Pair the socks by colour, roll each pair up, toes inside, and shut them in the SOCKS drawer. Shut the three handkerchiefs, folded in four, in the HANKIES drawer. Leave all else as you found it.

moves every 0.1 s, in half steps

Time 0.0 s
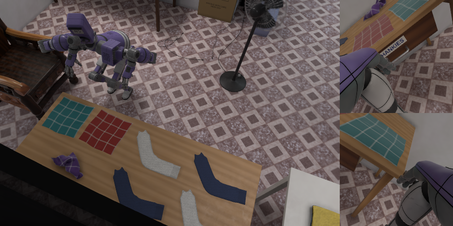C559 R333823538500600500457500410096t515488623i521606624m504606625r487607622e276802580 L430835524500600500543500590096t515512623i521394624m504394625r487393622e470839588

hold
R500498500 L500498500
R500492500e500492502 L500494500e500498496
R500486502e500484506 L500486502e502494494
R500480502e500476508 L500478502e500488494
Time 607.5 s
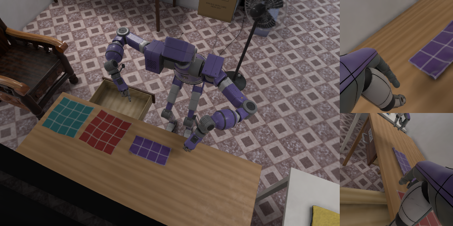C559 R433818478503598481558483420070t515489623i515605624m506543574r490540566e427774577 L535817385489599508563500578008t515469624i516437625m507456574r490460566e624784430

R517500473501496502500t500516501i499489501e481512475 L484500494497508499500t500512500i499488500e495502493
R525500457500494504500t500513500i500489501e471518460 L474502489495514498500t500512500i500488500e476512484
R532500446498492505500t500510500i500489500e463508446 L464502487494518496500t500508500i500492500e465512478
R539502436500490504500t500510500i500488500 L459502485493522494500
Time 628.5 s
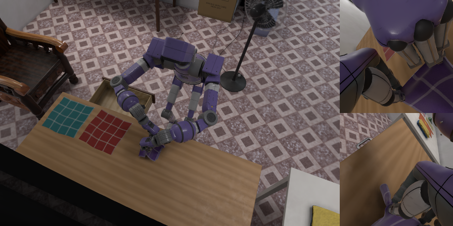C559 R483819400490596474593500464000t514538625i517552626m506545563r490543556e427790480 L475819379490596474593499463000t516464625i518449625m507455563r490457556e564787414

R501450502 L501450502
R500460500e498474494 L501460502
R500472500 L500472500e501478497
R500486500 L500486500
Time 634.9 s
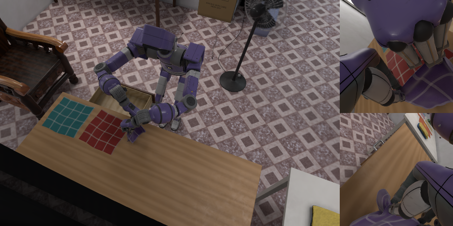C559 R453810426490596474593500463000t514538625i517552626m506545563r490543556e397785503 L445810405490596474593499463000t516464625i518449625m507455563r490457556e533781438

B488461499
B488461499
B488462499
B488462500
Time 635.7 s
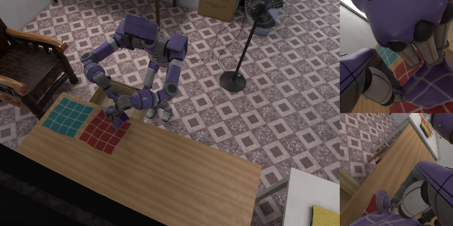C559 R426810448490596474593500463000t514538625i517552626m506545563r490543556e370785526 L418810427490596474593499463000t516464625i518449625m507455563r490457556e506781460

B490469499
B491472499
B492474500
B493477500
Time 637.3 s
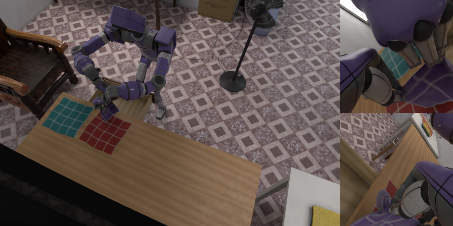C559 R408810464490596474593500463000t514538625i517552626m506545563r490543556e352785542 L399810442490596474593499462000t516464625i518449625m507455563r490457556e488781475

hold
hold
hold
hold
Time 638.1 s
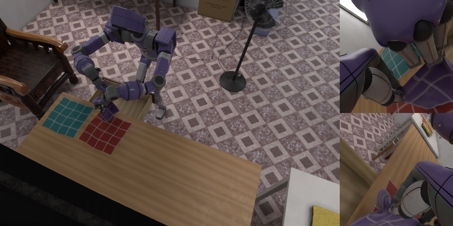C559 R408810464490596474593500463000t514538625i517552626m506545563r490543556e352785542 L399810443490596474593499462000t516464625i518449625m507455563r490457556e488781475

hold
hold
hold
hold
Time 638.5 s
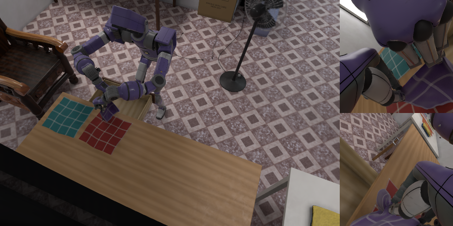C559 R408810464490596474593500463000t514538625i517552626m506545563r490543556e352785542 L399810443490596474593499462000t516464625i518449625m507455563r490457556e488781475

hold
R510500509 L510500509
R520500517 L520500517
R533500527 L532500528
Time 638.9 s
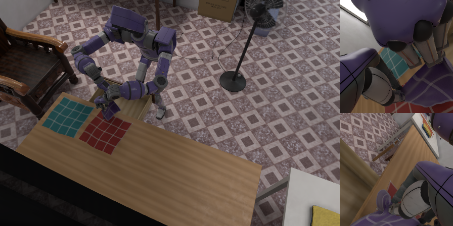C559 R411810466490596474593500462000t514538625i517552626m506545563r490543556e352785542 L402810445490596474593499462000t516464625i518449625m507455563r490457556e491782475

R541500535500502500500 L539500535
R548500540 L546500541500502500500
R551502543 L549502544
R551502543 L549502544
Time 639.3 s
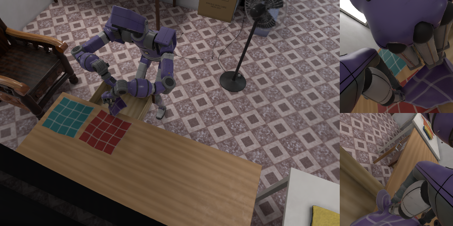C559 R421810475490596474592500462000t514538625i517552626m506545563r490543556e352786542 L412810454490596473592499462000t516464625i518449625m507455563r490457556e504785475

R549502544 L549502544503502501500
R548504545502502499500 L548502545e555502507
R548506545 L548506545
R548516547e506502493 L548516547
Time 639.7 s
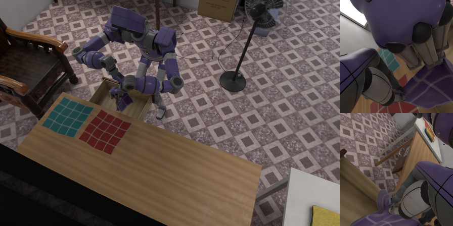C559 R432811485490596475592500461000t514538625i517552626m506545563r490543556e353787541 L423811464489596474592500461000t516464625i518449625m507455563r490457556e517786476

R548528547 L546528548
R541538541 L541540541
R534548533 L532546530
R520552517 L520550515
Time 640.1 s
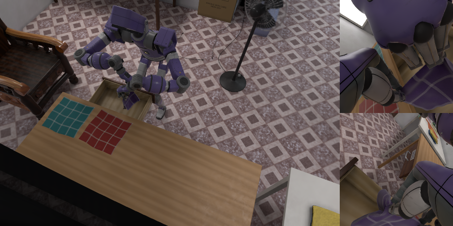C559 R440820493490596475592500461000t514538625i517552626m506545563r490543556e355791540 L431820472489596474592500461000t516464625i518449625m507455563r490457556e528790481

R511554504 L509554507
R504560500 L505562502
R504564500 L504566500
R503564501 L504564498
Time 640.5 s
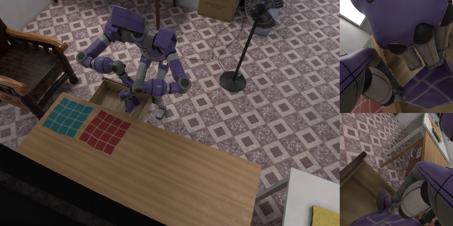C559 R441833493490596475592500461000t514538625i517552626m506545563r490543556e357799542 L432833473489596475592500461000t516464625i518449625m507455563r490457556e531796483

R503562501 L504562498
R500548500 L502550499e505512507
R500536500 L501536502
R500520500 L500518500
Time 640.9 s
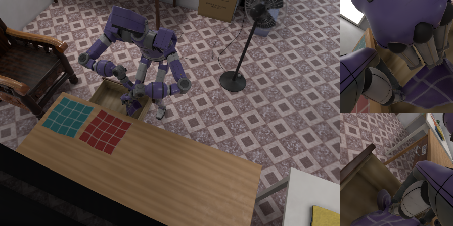C559 R442843493490596475592500461000t514538625i517552626m506545563r490543556e357805545 L433843473489596475592500461000t516464625i518449625m507455563r490457556e532800485

hold
hold
hold
hold
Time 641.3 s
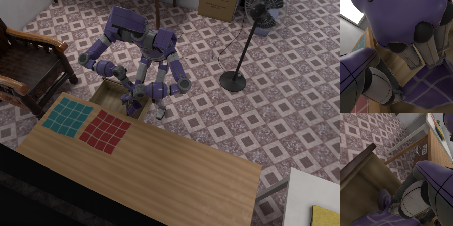C559 R442843493490596475592500461000t514538625i517552626m506545563r490543556e358806545 L433843473489596475592500461000t516464625i518449625m507455563r490457556e532800485

hold
hold
hold
hold
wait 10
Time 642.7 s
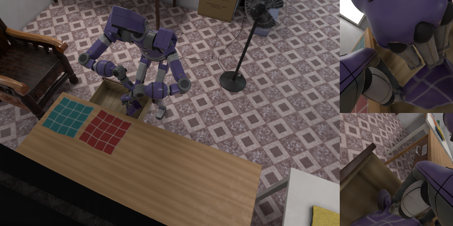C559 R442843493490596475592500461000t514538625i517552626m506545563r490543556e358805545 L433843473489596475592500461000t516464625i518449625m507455563r490457556e532800485

R494504501 L494506501
R489510500 L489510500
R484516503 L484514503502500499500
R477520503 L479520502
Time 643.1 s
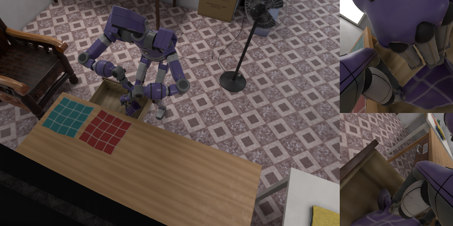C559 R439846494490596475592500461000t514538625i517552626m506545563r490543556e356806548 L430846473489596475592500461000t516464625i518449625m507455563r490457556e530801485

R473524503 L473524503501500497500
R471526504503498501500 L471524504
R471524504 L472524506
R471524504502500499500e482494523 L472526506502500499500
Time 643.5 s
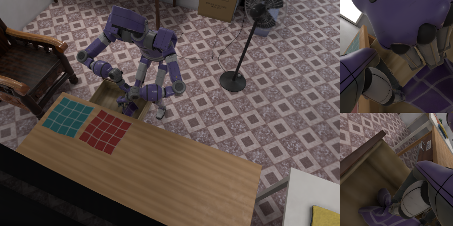C559 R433851494490597476592500462000t514538625i517552626m506545563r490543556e353806553 L424851474491597476592499461000t516464625i518449625m507455563r490457556e523805484

R472526506 L472528506
R472526506502500499500 L472526506
R471528508 L473526507502498499500
R471526508502500499500 L471526508
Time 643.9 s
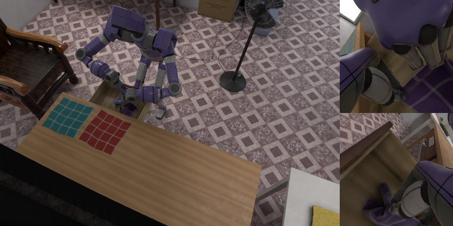C559 R426857496490597477592500462000t514538625i517552626m506545563r490543556e349806558 L418857475492597478592499462000t516464625i518449625m507455563r490457556e517808484

R471526508 L471526508
R471524508502500499500 L471524508503500501500
R469524509 L471522508
R469522509502500499500 L471520508
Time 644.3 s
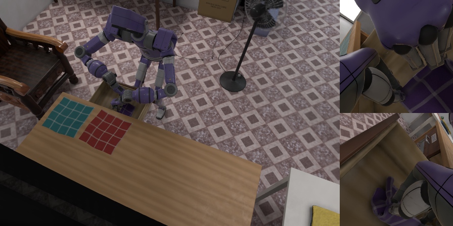C559 R420863498491597478592500462000t514538625i517552626m506545563r490543556e347806564 L411863477491597479592500462000t516464625i518449625m507455563r490457556e510812485

R470520511 L470520511502500499500
R469518509502500499500 L468518512
R467518510504500498500 L466518512502500499500
R466516512 L466516512
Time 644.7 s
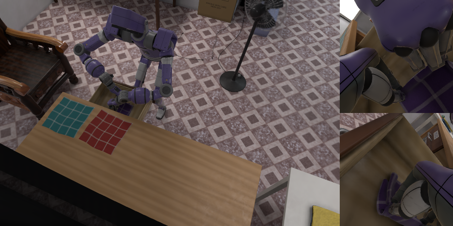C559 R413867500492598480592500462000t514538625i517552626m506545563r490543556e344804569 L404867480492598481592500462000t516464625i518449625m507455563r490457556e503814486

R466514512502500499500 L466516512502500499500
R464516513 L466514512
R465514515502500499500 L467512514502500499500
R467512514504500498500 L467510514502500499500
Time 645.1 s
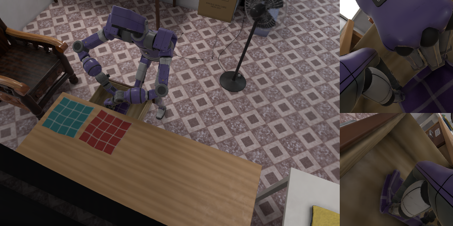C559 R405870503492598481592500462000t514538625i517552626m506545563r490543556e342802575 L396870483493598482592500462000t516464625i518449625m507455563r490457556e495816488

R467510514 L465510515502500499500e465498504
R465508515503500501500 L465508515
R468508516503500501500 L470506515
R473506514502500499500 L473506514502500499500
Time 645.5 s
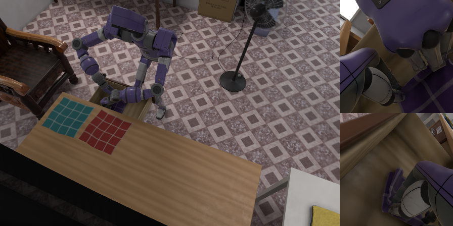C559 R398872507493598483592500462000t514538625i517552626m506545563r490543556e340800579 L389872486493598483592500462000t516464625i518449625m507455563r490457556e487816489

R478504509 L479504511
R483502507 L483502507
hold
hold
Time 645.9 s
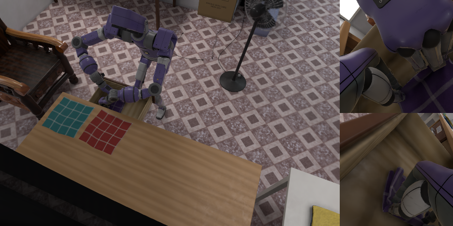C559 R395872508493598483592500462000t514538625i517552626m506545563r490543556e340799582 L386872487494598484592499462000t516464625i518449625m507455563r490457556e484817490

hold
hold
R497502499 L498502501
R496506500502500499500 L496504502
R496506500 L496506500
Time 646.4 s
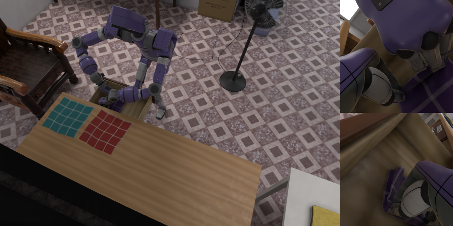C559 R394873508493598484592500462000t514538625i517552626m506545563r490543556e340799582 L386873487494598484592500462000t516464625i518449625m507455563r490457556e483817490

R497506499 L496508500
R497506499 L497506499501500502500
R497506499 L498506501
R498504501
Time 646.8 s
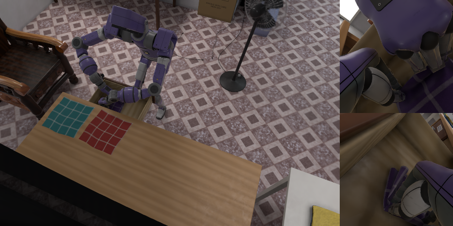C559 R394874508493598484592500462000t514538625i517552626m506545563r490543556e340799582 L385874487493598484592501462000t516464625i518449625m507455563r490457556e483817491

R498502501
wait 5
Rt502510496i502490496m500500502r500499502 Lt500487495i500509496m500501502r500501502
Rt501498498i500504499m500500506r500497506 L499504498t499500498i498495500m500502507r500501505
Rt501490500i498516501m500497509r500498506 Lt499508499i497482501m500501507r500502509
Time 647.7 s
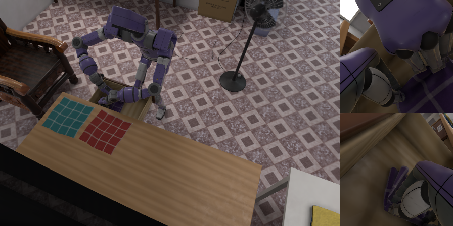C559 R394874508493598484592500462000t515537624i517552625m506545565r490542558e340799582 L385874487493598484592500462000t515465625i517450625m507456566r490458558e483817491

Rt500489500i498516499m500499508r500498507 Lt500509499i498482500m500500506r500502508
R499500503t500491501i498511500m500499504r500499505 Li499486498m500500506r500501505
Rm500500502 L500500500499500498500i500496499m500500502
R500500500t500499500m500500502 Lt500501500m499500502
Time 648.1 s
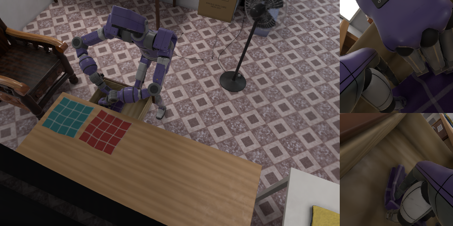C559 R394874508493598484592500462013t515527625i515567625m506543573r490540565e340799582 L385874487494598484592500462014t515473624i515432625m507457573r490460566e482817491

Rm500501501
Ri500499500 Lm500500501
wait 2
R498484501e496486500 L499486503
R499468503 L498470505
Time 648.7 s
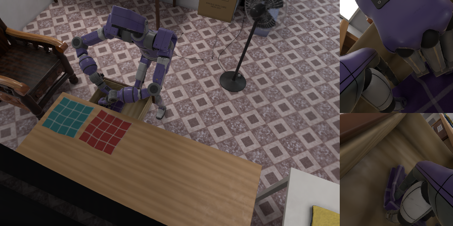C559 R393873508493599484592500462013t515527624i515567625m506544574r490540566e339798582 L385873487494598484592499462014t515474624i515433625m506457574r490460566e482817491

R500452504 L498454505
R500446504 L501444506500498500500
R500452504502500499500 L508438503503494501500
R501462502 L518436501503490503500
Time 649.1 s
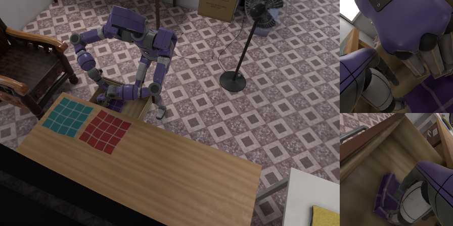C559 R393862509493599484592500462013t515527624i515567625m506544574r490540566e338793584 L386861489494599484593500464014t515474624i515433625m506457574r490460566e484813488

R501470502501502497500 L531436496503488503500
R501472502501504497500 L542436491503488503500
R501476502504504498500 L553438486503486503500e555476476
R501480502 L560440483505486502500
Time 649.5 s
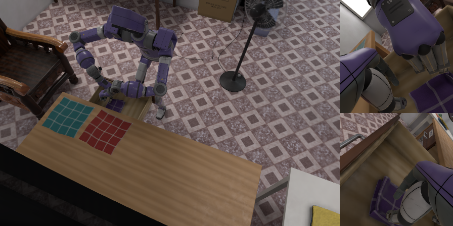C559 R394856510494599486591500460013t515527624i515567625m506544574r490540566e337791585 L394847487492599485596504473014t515474624i515433625m506457574r490460566e494809483

R500482500502502499500 L563448480504488500500
R500482500502504499500 L561454476503486501500
R501482502 L558460473505482502500
R501482502502502499500 L556464469506478504500
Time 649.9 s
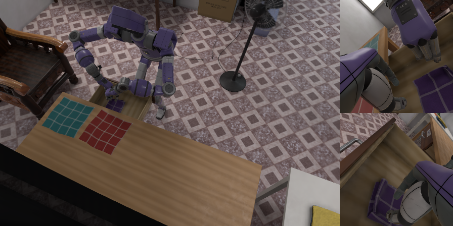C559 R394852510494599487591500458013t515527624i515567625m506544574r490540566e337790586 L408837482492599487599506485014t515474624i515433625m506457574r490460566e507805481

R502484504502504499500 L555468466507476506500
R502484504502504499500 L553470460509474505500
R499484503502504499500 L550474455508474503500
R497486503502504499500 L550476448506474504500
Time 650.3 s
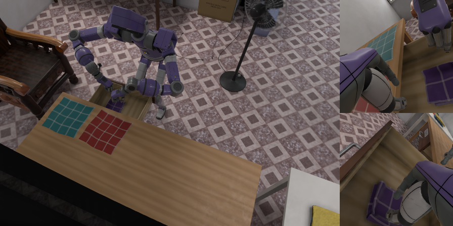C559 R394848511495599489589500455013t515527624i515567625m506544574r490540566e336788587 L419830473490599491599510504014t515474624i515433625m506457574r490460566e520803482

R498488505502504499500 L552478443507474506500
R498488505502504499500 L551480441509474505500
R498488505 L547484443506476504500
R498492505502502499500 L542488445503478503500e534482507
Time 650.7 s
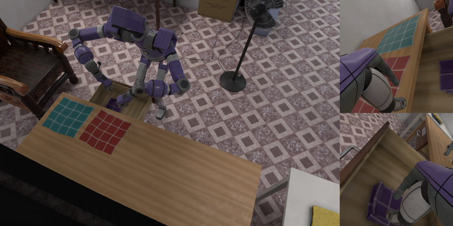C559 R393845512495599490588500453013t515527624i515567625m506544574r490540566e336787588 L431825461488599494596513524014t515474624i515433625m506457574r490460566e530800484

R499494503 L531494456505482502500
R498496501502502499500 L523496468503488503500
L513498484501494502500
L504500494
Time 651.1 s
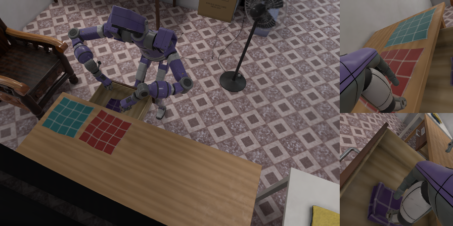C559 R393845512495599491588500452013t515527624i515567625m506544574r490540566e336787589 L436824454486599495593514534014t515474624i515433625m506457574r490460566e534798485

hold
R500500500
R503500501t500497500i500503500
R510506502500498500500t500492500i500508500
R519514503502494499500t500487500i500513500
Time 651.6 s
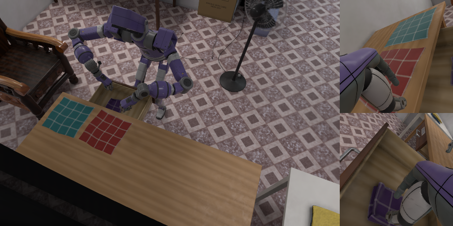C559 R394845513495599491588500452018t515524624i515570625m506544574r490540566e336787588 L436824454487599495593514534014t515474624i515433625m506457574r490460566e534798485

R528524503504490498500e503510477
R535532505506488498500i500506500e504514470
R538540503507484497500
R537544504507484497500
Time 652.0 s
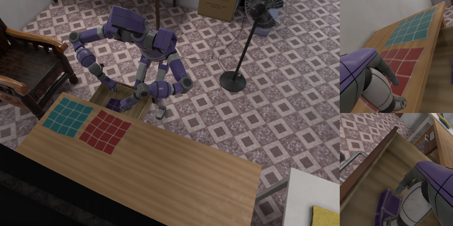C559 R401852514498600495592500461034t515513624i515580625m506544574r490540566e337791582 L436825454487599495593514534014t515474624i515433625m506457574r490460566e534798485

R532550504507484497500
R525548502506484498500
R520552502504488498500
R513554501502492499500
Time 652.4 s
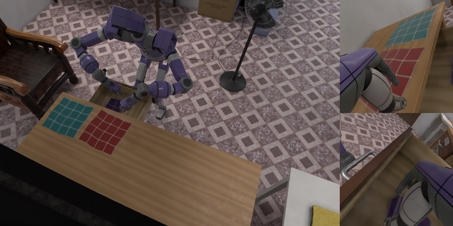C559 R407863514500600499596500471034t515513624i515581625m506544574r490540566e340797576 L436824454487599495593514534014t515474624i515433625m506457574r490460566e534798485

R509552501
R506548499500498500500
R504538498
R502528499
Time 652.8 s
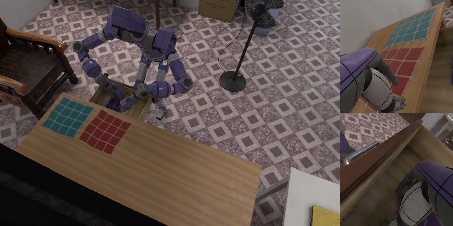C559 R408873514500600500596500473034t515513624i515581625m506544574r490540566e342803574 L436825454487599495593514534014t515474624i515433625m506457574r490460566e534798485

R500512500e501500497
R499504503e499494498
hold
hold
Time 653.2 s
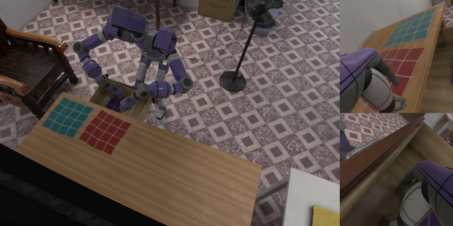C559 R408875514500600500596500473034t515513624i515581625m506544574r490540566e343802573 L436824454486599495593514534014t515474624i515433625m506457574r490460566e534798485

R498500496
R497500493498500501500
R494500487496500500500
R493500483496500500500
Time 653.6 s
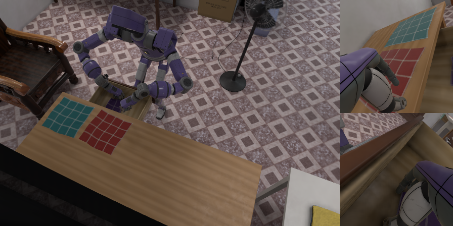C559 R408875513500600498596500473034t515513624i515581625m506544574r490540566e343803573 L436825454487599495593514534014t515474624i515433625m506457574r490460566e534798485

R493500483496500502500
R490500482494502502500
R489500481494502502500
R489500481494502502500
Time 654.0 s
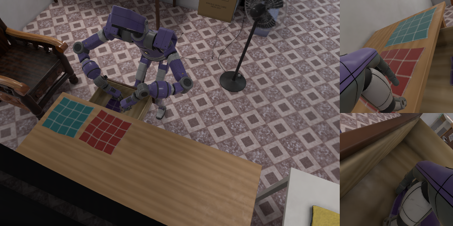C559 R406875509499600495596500472034t515513624i515581625m506544574r490540566e343803572 L436824454487599495593514534014t515474624i515433625m506457574r490460566e534798485

R491500480494502502500
R491500480494502502500
R492502482494502501500
R493502483494500501500
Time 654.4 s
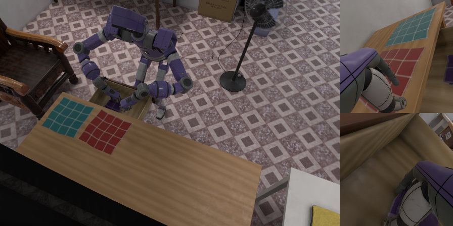C559 R404875504498600490596500471034t515513624i515581625m506544574r490540566e343803571 L436825454487599495593514534014t515474624i515433625m506457574r490460566e534798485

R494500487496500502500
R496502491
hold
R497500499
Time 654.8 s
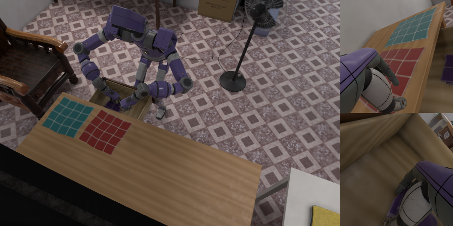C559 R403875502497599489596500471034t515513624i515581625m506544574r490540566e344803571 L436824454487599495593514534014t515474624i515433625m506457574r490460566e534798485

hold
hold
R498502496498502501500
R497502493496502502500
